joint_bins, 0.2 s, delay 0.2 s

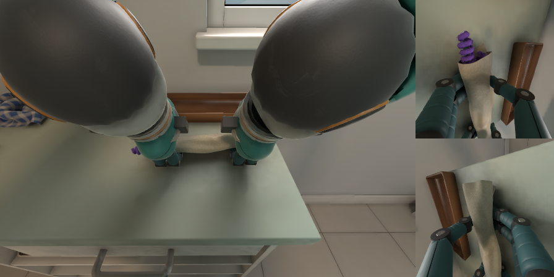R joints 83 38 -99 120 31 -81 -65, 427 -66 829, 60 -1 -80, -80 2 -60, 16, tips 0 -21 146, 12 11 147, -12 13 146. L joints 107 29 -125 120 -143 63 137, 425 69 828, 58 0 -82, 82 -2 58, 8, tips 0 13 144, 12 -14 146, -12 -12 146. Torso joints 485. Base. Head 0 42. Camera 192 0 1048, 74 0 -67, 0 -100 0

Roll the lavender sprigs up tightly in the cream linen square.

126 125 124 132 117 120 134 2 128 128 128 128 128 128 128 128 128 125 124 127 132 120 140 136 9 128 128 128 128 128 128 128 128 128 128 128 128 128 128 128
